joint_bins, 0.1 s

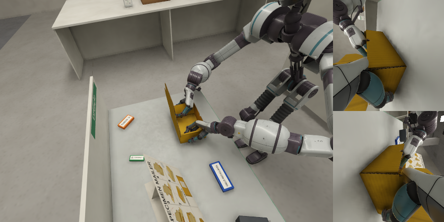R joints 56 33 -39 111 34 -51 -51, 770 -68 41, 76 -10 -64, 13 99 0, 41, tips 20 28 153, 29 89 154, 6 90 154. L joints 82 54 -75 107 50 -25 -48, 784 149 26, 79 1 -62, 1 100 4, 6, tips 21 -44 152, 29 -70 154, 6 -72 154. Torso joints 430. Base. Camera 1061 719 904, -19 -68 -71, -94 34 -8

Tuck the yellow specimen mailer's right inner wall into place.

127 129 128 128 129 129 127 56 128 129 129 128 127 128 128 127 129 128 128 128 128 128 128 128 0 128 128 128 128 128 128 128 128 128 128 128 128 128
